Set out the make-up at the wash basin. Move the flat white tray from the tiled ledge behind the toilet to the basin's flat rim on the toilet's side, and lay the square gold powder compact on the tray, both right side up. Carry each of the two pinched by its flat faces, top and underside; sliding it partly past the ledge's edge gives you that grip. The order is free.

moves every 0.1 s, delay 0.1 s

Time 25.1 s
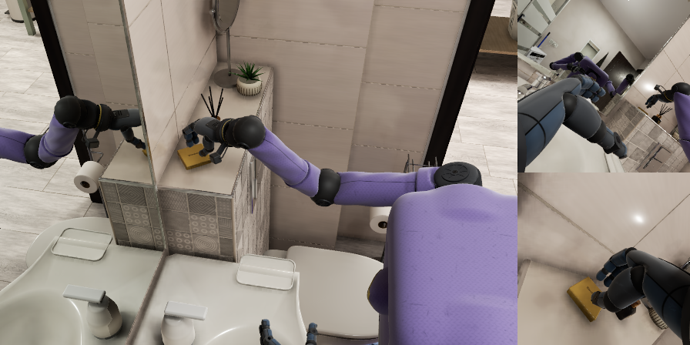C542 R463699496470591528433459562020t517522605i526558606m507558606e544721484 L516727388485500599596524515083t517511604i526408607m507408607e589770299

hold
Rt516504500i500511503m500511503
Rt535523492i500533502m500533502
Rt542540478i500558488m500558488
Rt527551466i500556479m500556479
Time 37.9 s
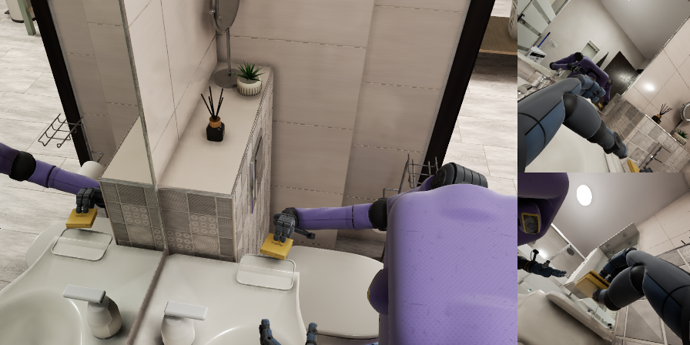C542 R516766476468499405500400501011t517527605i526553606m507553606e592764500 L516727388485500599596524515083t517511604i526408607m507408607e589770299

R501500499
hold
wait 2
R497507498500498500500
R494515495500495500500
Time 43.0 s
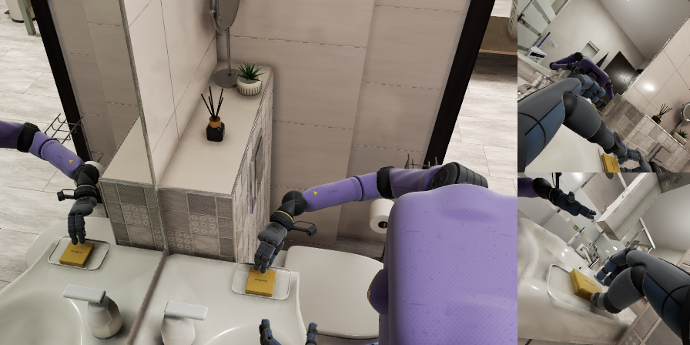C542 R504766455464572440463430439024t517520605i526560607m507560607e596749519 L516727388485500599596524515083t517511604i526408607m507408607e589770299

R493499482503501499500
R494499485502501499500
R497498490
hold
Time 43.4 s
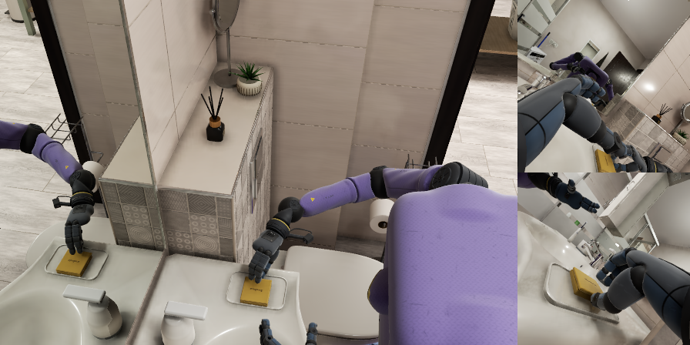C542 R501766448464574443461433437024t517520605i526560607m507560607e591748518 L516727388485500599596524515083t517511604i526408607m507408607e589770299

hold
hold
R504490506t500497501i500503500m500503500
R506480513501501499500t500493501i500506500m500506500
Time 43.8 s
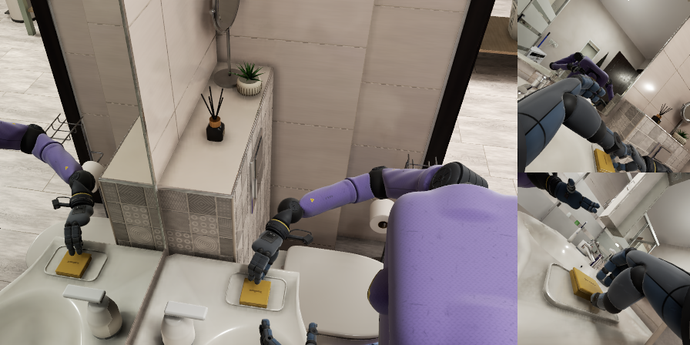C542 R501766448464574443461433437024t517520605i526560607m507560607e590748517 L516727388485500599596524515083t517511604i526408607m507408607e589770299

R509474522503502498500t500482500i500518500m500517500
R511473528505504497500t500477500i500525500m500522501
R511473533506506495500i500521500m500521500
R511475535507507494500t500488498
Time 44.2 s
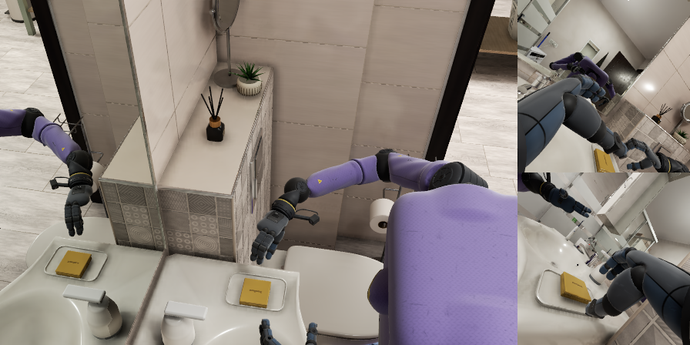C542 R505755459465578449455438436064t517500607i526580607m507580607e594739525 L516727388485500599596524515083t517511604i526408607m507408607e589770299

R511477534507506495500t500495499
R510480530507506495500
R507484522505505496500
R505489515504503497500
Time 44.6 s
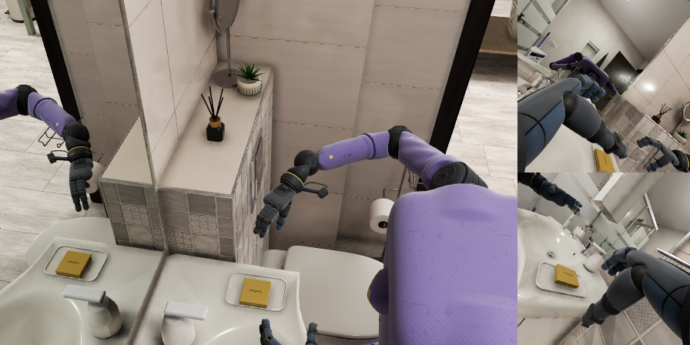C542 R509746473467586461444449435080t517492605i526588607m507588607e601724534 L517727388485500599596524515083t517511604i526408607m507408607e589770299

R503493507
hold
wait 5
R501499498
hold
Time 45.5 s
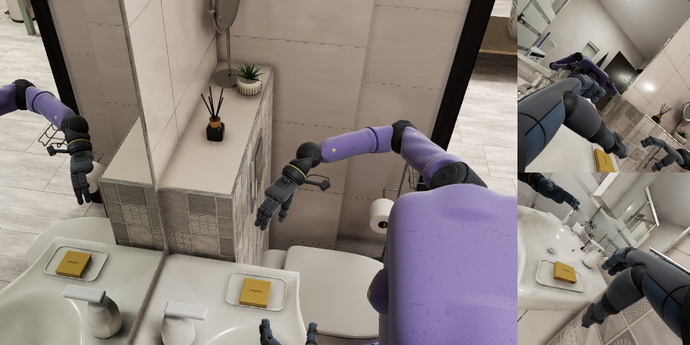C542 R510744476468587463442451435080t517493605i526588607m507588607e603721535 L516727388485500599596524515083t517511604i526408607m507408607e589770299

hold
hold
hold
hold
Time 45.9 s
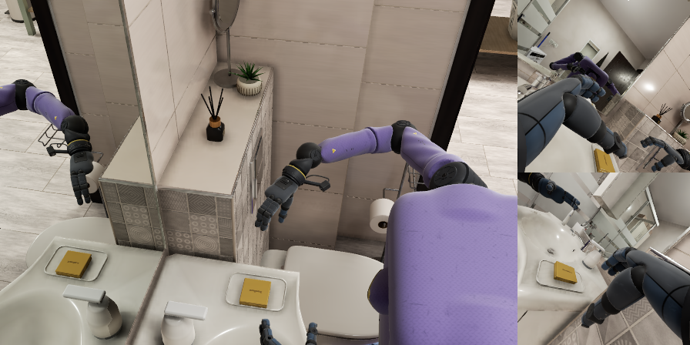C542 R510744476468587463442451435080t517493605i526588607m507588607e603721535 L516727388485500599596524515083t517511604i526408607m507408607e589770299

hold
hold
hold
hold
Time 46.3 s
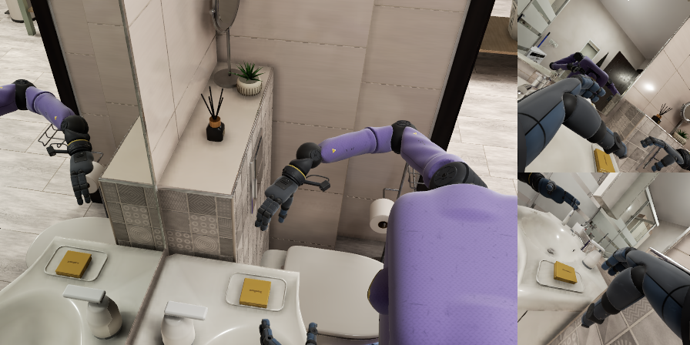C542 R510744476468587463442451435080t517493605i526588607m507588607e603721535 L516727388485500599596524515083t517511604i526408607m507408607e589770299

done
